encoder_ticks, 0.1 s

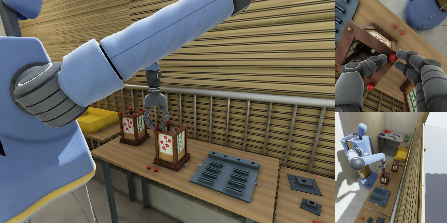R joints 120 27 -115 132 -65 13 57, 545 -64 221, 1 0 -100, -70 71 -1, 18, tips 0 -21 177, 15 21 178, -15 20 178. Torso joints 662. Base. Camera -55 -762 595, 67 68 -31, 70 -71 -4
3416,2353,742,3550,1307,2195,2700,18,0,-21,177,15,21,178,-15,20,178,662,0,0,2048

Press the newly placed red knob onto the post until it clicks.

3416,2353,742,3550,1307,2195,2700,27,0,-25,177,15,24,178,-15,24,178,662,0,0,2048
